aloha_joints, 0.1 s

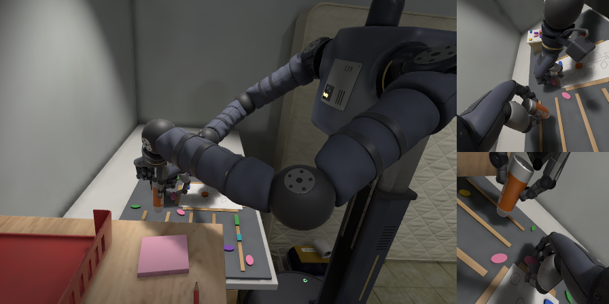R joints 42 34 -74 97 16 -64 68, 535 -118 33, 0 1 -100, 100 5 0, 6, tips 17 31 107, 18 60 108, 7 44 69, -10 41 61, -21 40 55. L joints 57 22 -66 78 75 -59 -29, 571 3 133, 0 0 -100, -29 96 0, 22, tips 16 -30 124, 23 -67 125, 6 -67 125, -10 -43 56, -22 -42 51. Torso joints 750. Base. Camera 509 637 531, -17 -90 -40, -98 15 9
[0.993, 0.379, -1.157, 1.355, 1.311, -1.026, -0.505, 0.23, 0.016, -0.030, 0.124, 0.023, -0.067, 0.125, 0.006, -0.067, 0.125, -0.010, -0.043, 0.056, -0.022, -0.042, 0.051, 0.738, 0.600, -1.294, 1.693, 0.282, -1.115, 1.186, 0.06, 0.017, 0.031, 0.107, 0.018, 0.060, 0.108, 0.007, 0.044, 0.069, -0.010, 0.041, 0.061, -0.021, 0.040, 0.055, 0.750, 0.000, 0.000, 0.000]

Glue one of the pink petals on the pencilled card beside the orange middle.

[0.994, 0.380, -1.157, 1.359, 1.309, -1.026, -0.501, 0.07, 0.018, -0.057, 0.114, 0.021, -0.053, 0.121, 0.006, -0.055, 0.120, -0.010, -0.043, 0.055, -0.021, -0.042, 0.051, 0.676, 0.694, -1.276, 1.844, 0.236, -1.183, 1.255, 0.03, 0.017, 0.031, 0.106, 0.018, 0.057, 0.107, 0.006, 0.044, 0.070, -0.010, 0.041, 0.061, -0.021, 0.040, 0.055, 0.750, 0.000, 0.000, 0.000]
